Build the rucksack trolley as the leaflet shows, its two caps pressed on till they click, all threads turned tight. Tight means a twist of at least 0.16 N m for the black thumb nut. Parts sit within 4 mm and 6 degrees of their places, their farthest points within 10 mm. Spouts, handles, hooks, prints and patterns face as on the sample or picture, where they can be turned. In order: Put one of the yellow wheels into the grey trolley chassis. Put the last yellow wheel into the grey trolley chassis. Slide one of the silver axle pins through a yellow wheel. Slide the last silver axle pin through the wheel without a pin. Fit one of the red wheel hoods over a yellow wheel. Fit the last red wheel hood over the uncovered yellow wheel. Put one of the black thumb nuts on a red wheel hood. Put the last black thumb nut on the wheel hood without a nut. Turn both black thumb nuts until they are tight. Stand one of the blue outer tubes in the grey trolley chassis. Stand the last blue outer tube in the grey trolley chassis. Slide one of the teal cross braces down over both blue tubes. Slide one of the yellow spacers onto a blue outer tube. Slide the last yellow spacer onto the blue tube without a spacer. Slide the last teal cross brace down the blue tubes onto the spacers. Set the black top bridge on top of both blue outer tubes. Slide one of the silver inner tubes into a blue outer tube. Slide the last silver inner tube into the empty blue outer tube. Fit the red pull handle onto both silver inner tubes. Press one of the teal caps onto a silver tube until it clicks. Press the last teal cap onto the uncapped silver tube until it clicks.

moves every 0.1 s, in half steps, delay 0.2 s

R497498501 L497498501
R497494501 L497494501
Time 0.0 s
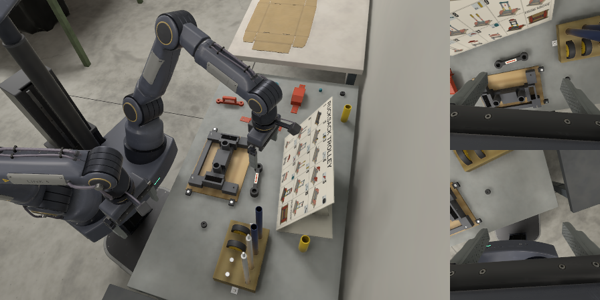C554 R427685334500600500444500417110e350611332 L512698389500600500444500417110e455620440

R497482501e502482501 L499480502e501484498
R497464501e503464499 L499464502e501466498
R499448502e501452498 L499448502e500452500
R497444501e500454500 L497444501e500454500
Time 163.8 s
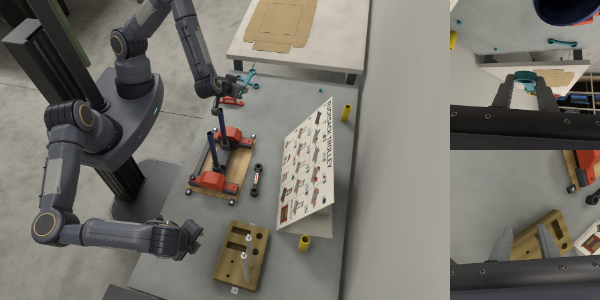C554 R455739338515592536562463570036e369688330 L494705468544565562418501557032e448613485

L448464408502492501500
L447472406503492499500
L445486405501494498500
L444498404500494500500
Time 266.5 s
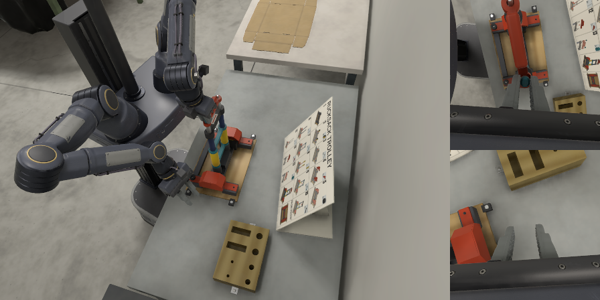C554 R450739373540588474446500416031e378642348 L467689419514596522584500446014e461599477

hold
hold
L498502504
L498506504
L499506502
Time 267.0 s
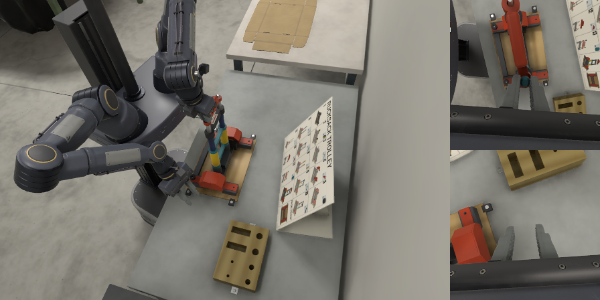C554 R450739373541588474446500416031e378642348 L467688419514597522584500446014e461599478

hold
hold
hold
L498500504500500500515
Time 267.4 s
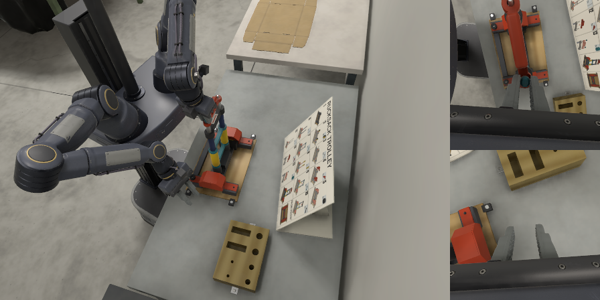C554 R450739373541588474446500416031e378642348 L467689419514596522584500446014e461599477

hold
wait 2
L501500503
hold
hold
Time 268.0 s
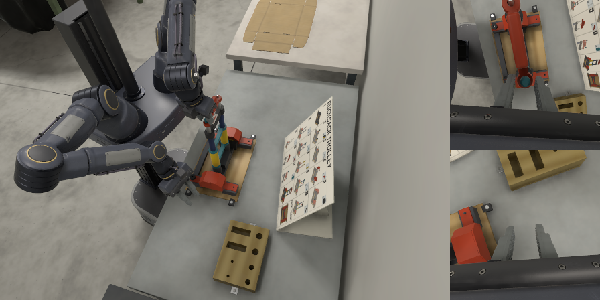C554 R450739373541588474446500416031e378642348 L467689419514596522584500446029e461599477

hold
L496472498500500500504
L494448495
L504436497
L521444511500504500500
L550466530497506501500
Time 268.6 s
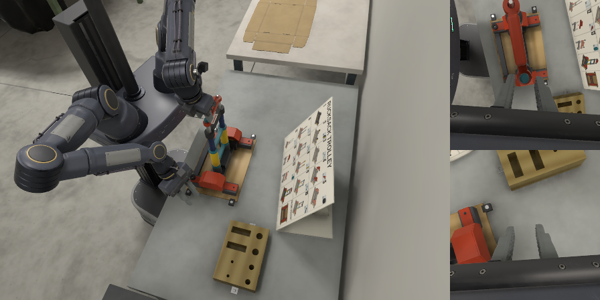C554 R450739373541588474446500416031e378642348 L467683418514596522584500446029e460598479

L575492547497510501500
L592514558497512501500
L595528560498514499500
L589536559498514499500
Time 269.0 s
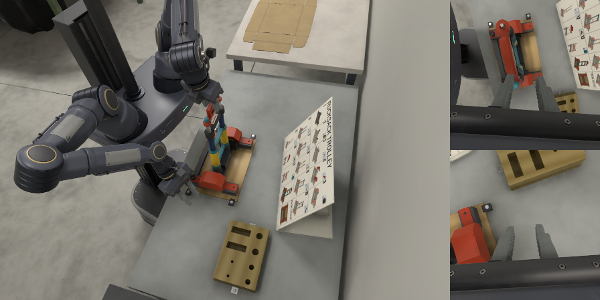C554 R450739373541588474446500416031e378642348 L476677422515597520582499443033e463596485

L586542560498514499500e535504541
L586544564497514501500
L584548568497516501500
L581548570498516499500
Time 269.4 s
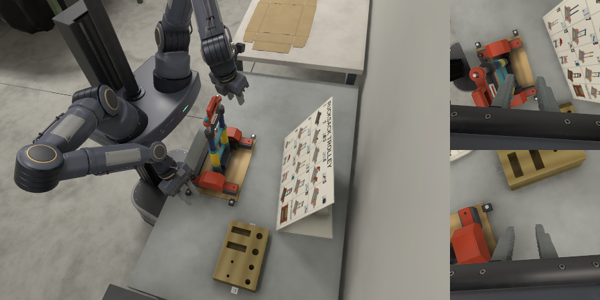C554 R450739373541588474446500416031e378642348 L497685436517597517575499434033e471596496

L576550570498516499500
L574550571498516499500
L572554575498518499500
L567554575499518497500
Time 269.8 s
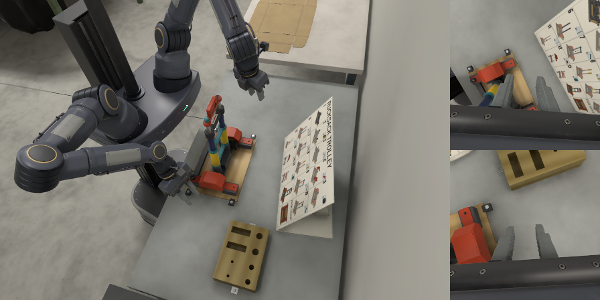C554 R450739373541588474446500416031e378642348 L514696450518597514567498426033e476598503

L566556577499518497500
L563558579500518500500
L560558580500516500500
L558558579501516498500
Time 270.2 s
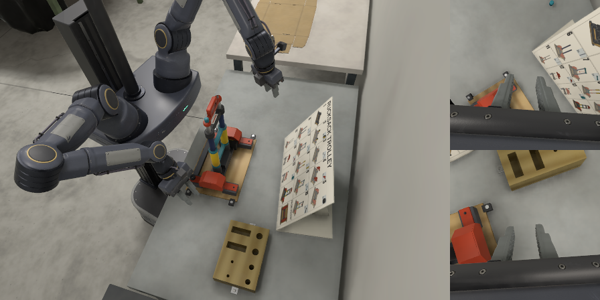C554 R450739374541588474446500416031e378642348 L528707465521597511557497418033e481601508

L558560575501516498500e541532525
L561562569501516498500
L566568565501516498500
L571572554501516498500
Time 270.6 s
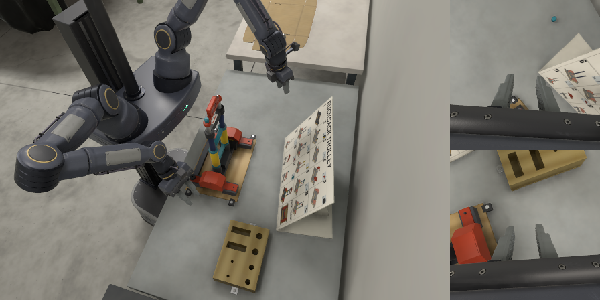C554 R450739374541588474446500416031e378642348 L540720481522597509547498412033e490607513

L576576541501516498500
L578578519501516498500
L578578497501514498500
L577578472503514499500
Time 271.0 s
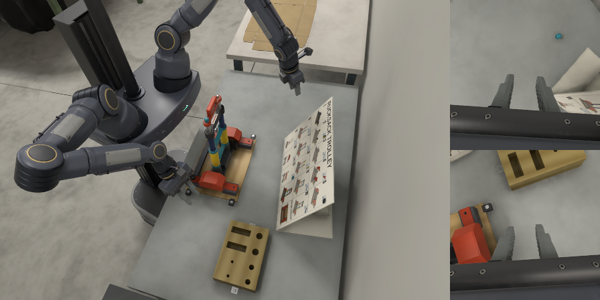C554 R451739374541588474446500416031e378642348 L555735491523597507537498407033e501620515

L573574454503514499500
L568570445502512496500
L566570446502510496500
L554564456501508498500
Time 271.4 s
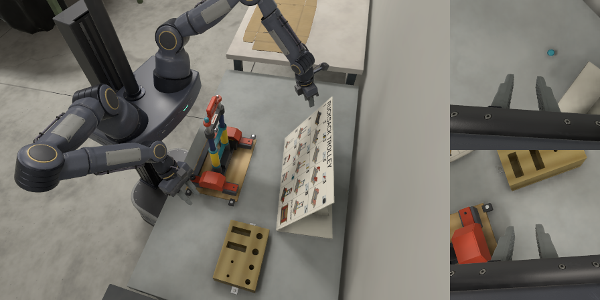C554 R451739374540588474446500416031e378642348 L569750486524597506528499404033e510635511

L538554470e519584480
L520532483
L505510494499502497500
hold
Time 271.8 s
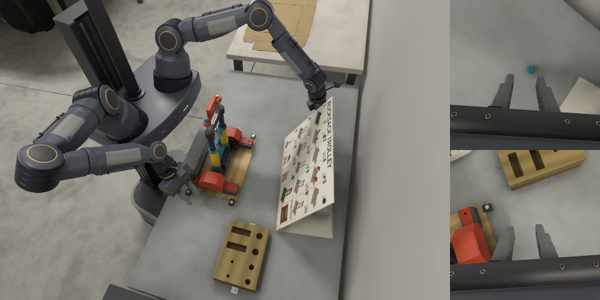C554 R451739374540588474446500416031e378642348 L581765477525597506523500403033e516656504

L498496499500500500500
hold
hold
hold
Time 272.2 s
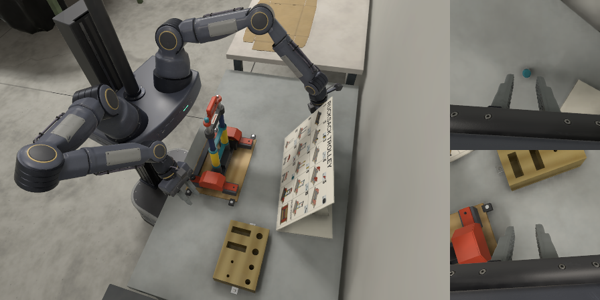C554 R450739374541588474446500416031e378642348 L582765477525597506522500402033e516656504

hold
hold
L497498501
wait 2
L498498499
hold
L500508500
L504526500
L509538500500502500500
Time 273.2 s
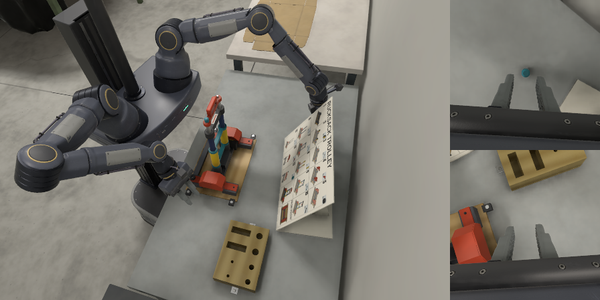C554 R451739374540588474446500416031e378642348 L582765476525597506522500403033e516657504

L508540502
L505528503
L503514504
hold
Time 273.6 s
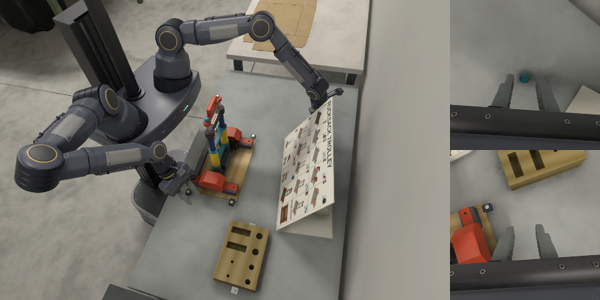C554 R451739374540588474446500416031e378642348 L583772476525597506522500402033e517665503

hold
hold
L498498499498500499467
hold
hold
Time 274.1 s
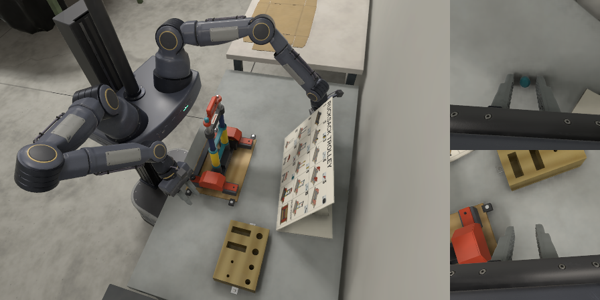C554 R451739374540588474446500416031e378642348 L584773477525597506522500402033e517665503

hold
hold
hold
hold
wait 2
